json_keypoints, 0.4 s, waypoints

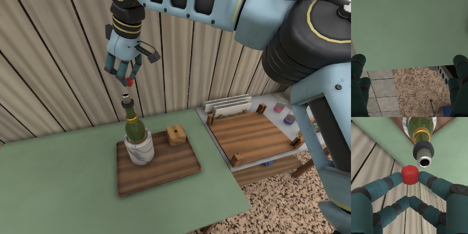R 549 68 406, 24 29 -93, -83 55 -4, 16, tips 18 -15 130, 19 18 131, -19 5 126, -19 -5 126. L 347 452 339, 0 0 -100, 0 -100 0, 112, tips 19 66 131, 19 -66 131, -19 -66 131, -19 66 131. Base. Head -10 44. Camera 133 -12 616, 71 -13 -69, -18 -98 0
{"right": {"points": [520.5, 33.4, 517.0, 564.6, 58.4, 406.7, 534.3, 78.5, 405.2], "thumb": [18.1, -15.0, 129.6], "index": [18.6, 17.7, 131.1], "middle": [-18.6, 4.7, 126.1], "ring": [-18.6, -4.7, 126.1]}, "left": {"points": [347.0, 451.8, 459.2, 346.8, 385.7, 339.3, 346.7, 517.4, 339.1], "thumb": [18.6, 66.1, 131.1], "index": [18.6, -66.2, 131.0], "middle": [-18.6, -66.1, 131.0], "ring": [-18.6, 66.1, 131.0]}, "base": [0.0, 0.0, 0.000], "head": [-0.182, 0.766]}

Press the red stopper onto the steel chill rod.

{"right": {"points": [504.1, 50.9, 509.0, 542.1, 79.2, 398.3, 524.6, 91.8, 397.6], "thumb": [18.2, 15.7, 112.0], "index": [18.6, -28.3, 95.2], "middle": [-18.6, -25.3, 102.0], "ring": [-18.6, 25.3, 102.0]}, "left": {"points": [347.4, 451.6, 459.1, 347.3, 385.5, 339.2, 347.3, 517.2, 338.9]}, "base": [0.1, 0.0, 0.000]}
